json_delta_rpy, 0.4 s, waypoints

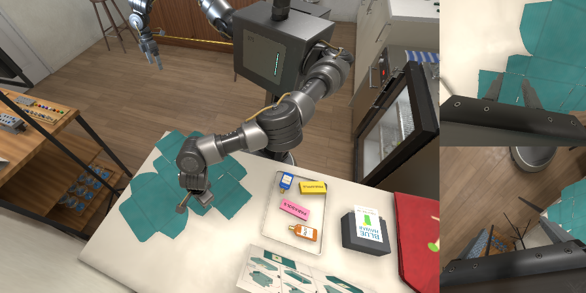R 394 -499 267, 5 13 -99, 3 99 14, 110. L 659 202 127, 0 -10 -100, 5 -99 10, 40. Base. Camera 754 509 852, -34 -49 -80, -75 65 -8

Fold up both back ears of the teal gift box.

{"right": {"position": {"x": -6.0, "y": -29.3, "z": -32.9}, "rotation": {"roll": 13.4, "pitch": -5.6, "yaw": -0.6}}, "left": {"position": {"x": -0.2, "y": -0.3, "z": 0.0}}, "base": {"forward": 0.2, "left": 0.0, "turn_left": 0.0}}
